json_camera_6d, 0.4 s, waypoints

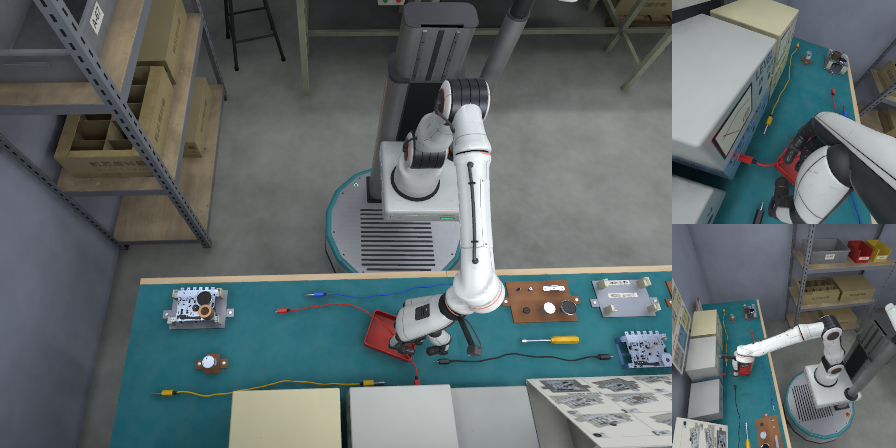R 216 325 1061, 21 68 70, -97 4 26, 11, tips 24 43 154, 25 90 157, 9 61 105, -14 57 94, -31 56 84. Base. Camera 1164, 1 -44 -90
{"arm": {"position": [0.216, 0.325, 1.061], "rotation": [-0.149, 0.734, -0.663, -0.966, 0.036, 0.257], "gripper": 0.011, "thumb": [0.024, 0.043, 0.154], "index": [0.025, 0.090, 0.157], "middle": [0.009, 0.061, 0.105], "ring": [-0.014, 0.057, 0.094], "little": [-0.031, 0.056, 0.084]}, "base": [0.000, 0.000, 0.000]}

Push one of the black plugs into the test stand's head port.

{"arm": {"position": [0.249, 0.334, 1.067], "rotation": [-0.542, 0.621, -0.566, -0.833, -0.305, 0.462], "gripper": 0.011, "thumb": [0.023, 0.043, 0.155], "index": [0.025, 0.090, 0.157], "middle": [0.009, 0.062, 0.106], "ring": [-0.014, 0.057, 0.094], "little": [-0.030, 0.056, 0.084]}, "base": [0.000, 0.000, 0.000]}
